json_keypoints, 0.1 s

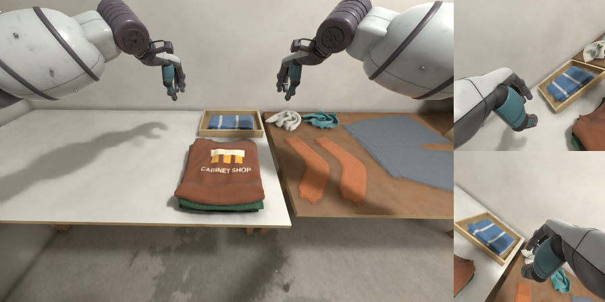R 841 -224 279, 14 2 -99, 98 13 14, 40, tips 21 28 153, 30 88 155, 6 88 155. L 848 193 276, 14 -3 -99, -98 17 -14, 41, tips 21 -27 153, 29 -88 155, 6 -89 155. Base. Head 0 42. Camera 243 0 508, 74 0 -67, 0 -100 0
{"right": {"points": [824.8, -225.8, 398.2, 811.8, -227.8, 275.2, 870.7, -219.8, 283.5], "thumb": [21.4, 27.6, 152.9], "index": [30.0, 88.0, 154.6], "middle": [6.0, 88.0, 154.6]}, "left": {"points": [831.4, 195.9, 394.5, 818.6, 197.9, 271.4, 877.6, 187.6, 280.0], "thumb": [21.4, -27.4, 152.9], "index": [29.5, -88.2, 154.5], "middle": [5.7, -88.6, 154.9]}, "base": [0.0, 0.0, 0.000], "head": [0.000, 0.732]}

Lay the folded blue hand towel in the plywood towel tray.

{"right": {"points": [810.9, -229.7, 404.3, 797.8, -231.7, 281.3, 856.7, -223.9, 289.5], "thumb": [21.2, 27.7, 152.9], "index": [30.0, 88.6, 155.1], "middle": [6.0, 87.9, 154.7]}, "left": {"points": [817.4, 203.8, 400.5, 804.4, 205.7, 277.4, 863.8, 195.9, 286.0], "thumb": [21.6, -27.1, 153.2], "index": [29.5, -88.6, 154.1], "middle": [5.7, -88.7, 155.0]}, "base": [0.2, 0.2, 0.000], "head": [0.002, 0.732]}
